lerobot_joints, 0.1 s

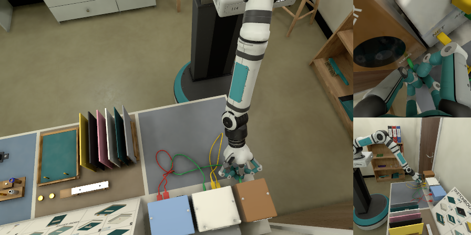R joints 18 64 87 135 18 37, 776 -167 45, 69 1 -72, -72 10 -69, 13, tips 0 21 116, 26 -8 108, 9 6 147, -9 8 148, -26 -8 108. Torso joints 733. Base. Camera 867 -400 927, -40 4 -91, 19 98 -4
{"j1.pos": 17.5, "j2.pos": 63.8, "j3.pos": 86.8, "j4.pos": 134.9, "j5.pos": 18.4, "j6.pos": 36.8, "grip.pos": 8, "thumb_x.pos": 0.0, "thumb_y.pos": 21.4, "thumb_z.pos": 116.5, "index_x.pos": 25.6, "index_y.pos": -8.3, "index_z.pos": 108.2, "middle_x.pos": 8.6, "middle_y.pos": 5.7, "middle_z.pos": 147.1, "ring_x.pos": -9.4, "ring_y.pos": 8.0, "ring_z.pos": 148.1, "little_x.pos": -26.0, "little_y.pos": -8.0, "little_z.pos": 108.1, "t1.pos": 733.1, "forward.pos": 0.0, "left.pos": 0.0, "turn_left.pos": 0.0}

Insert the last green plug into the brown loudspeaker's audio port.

{"j1.pos": 17.6, "j2.pos": 63.7, "j3.pos": 87.0, "j4.pos": 134.9, "j5.pos": 18.4, "j6.pos": 36.7, "grip.pos": 14, "thumb_x.pos": 0.0, "thumb_y.pos": 21.3, "thumb_z.pos": 116.5, "index_x.pos": 25.8, "index_y.pos": -8.2, "index_z.pos": 108.6, "middle_x.pos": 13.6, "middle_y.pos": 11.7, "middle_z.pos": 148.1, "ring_x.pos": -14.4, "ring_y.pos": 14.0, "ring_z.pos": 149.1, "little_x.pos": -26.1, "little_y.pos": -8.0, "little_z.pos": 108.0, "t1.pos": 733.1, "forward.pos": -0.2, "left.pos": 0.0, "turn_left.pos": 0.0}
